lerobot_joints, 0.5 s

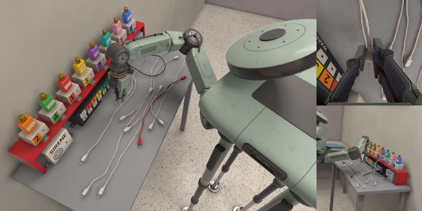R joints 31 108 -70 110 116 -93 -15, 595 235 73, -2 16 -99, -99 -16 0, 13. Torso joints 601. Base. Camera -11 538 894, 45 -40 -80, -67 -74 0
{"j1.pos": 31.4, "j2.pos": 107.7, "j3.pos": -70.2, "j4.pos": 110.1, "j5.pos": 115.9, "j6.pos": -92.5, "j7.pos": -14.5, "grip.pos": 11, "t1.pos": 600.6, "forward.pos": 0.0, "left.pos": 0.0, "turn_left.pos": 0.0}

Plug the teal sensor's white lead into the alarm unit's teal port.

{"j1.pos": 35.2, "j2.pos": 108.5, "j3.pos": -69.3, "j4.pos": 111.8, "j5.pos": 114.4, "j6.pos": -92.0, "j7.pos": 4.2, "grip.pos": 0, "t1.pos": 600.7, "forward.pos": 0.0, "left.pos": 0.0, "turn_left.pos": 0.0}
